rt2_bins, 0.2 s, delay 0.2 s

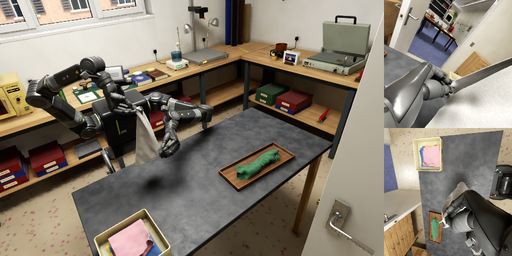R 508 -83 419, 67 64 -37, -7 -45 -89, 0, tips 11 46 121, 19 52 125, 3 56 127, -13 47 122, -27 49 110. L 558 -28 207, 25 -93 -28, -96 -26 0, 0, tips 16 -46 125, 23 -54 127, 3 -45 124, -12 -47 122, -28 -49 109. Base. Camera 1292 -344 823, -70 47 -54, 59 80 -8

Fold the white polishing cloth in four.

0 126 127 126 126 129 147 255 128 128 128 128 128 128 128 128 128 128 128 128 128 128 128 125 135 128 135 129 126 255 128 128 128 128 128 128 128 128 128 128 128 128 128 128 128 128 128 128
